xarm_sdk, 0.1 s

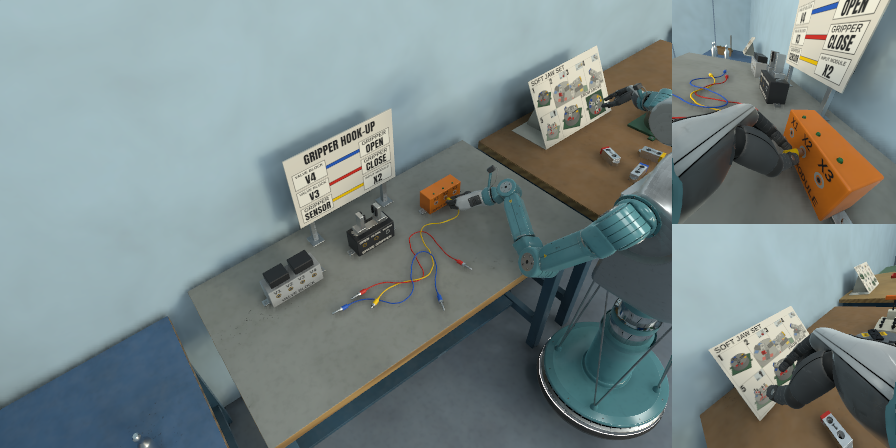R 520 -369 232, 75 35 -57, 43 -91 1, 15, tips 15 26 124, 15 68 125, 6 44 74. L 630 270 50, 81 -1 -59, -1 -100 0, 0, tips 18 -37 124, 16 -58 125, 7 -45 63. Base. Camera -304 1173 1301, 64 -29 -72, -53 -84 -14
right.set_servo_cartesian([519.7, -368.5, 231.9, 179.3, -55.2, 25.7])
right.set_gripper_position(134)
right.move_thumb(15.3, 25.6, 124.0)
right.move_index(15.3, 68.0, 124.9)
right.move_middle(6.3, 43.5, 73.9)
left.set_servo_cartesian([630.0, 270.0, 50.1, 179.9, -54.0, -0.3])
left.set_gripper_position(0)
left.move_thumb(18.2, -37.3, 123.6)
left.move_index(16.0, -58.4, 125.4)
left.move_middle(6.8, -44.9, 62.5)
base.move(0.0, 0.0, 0.0)

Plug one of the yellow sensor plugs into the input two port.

right.set_servo_cartesian([521.0, -368.6, 231.1, 179.4, -55.2, 25.7])
right.move_thumb(15.4, 25.6, 124.1)
right.move_index(15.0, 68.1, 124.9)
right.move_middle(6.2, 44.2, 74.0)
left.set_servo_cartesian([635.2, 268.5, 50.2, 179.7, -54.3, -0.5])
left.move_thumb(21.5, -60.3, 113.6)
left.move_index(20.6, -32.1, 113.4)
left.move_middle(6.7, -45.0, 62.5)
base.move(0.1, 0.0, 0.0)
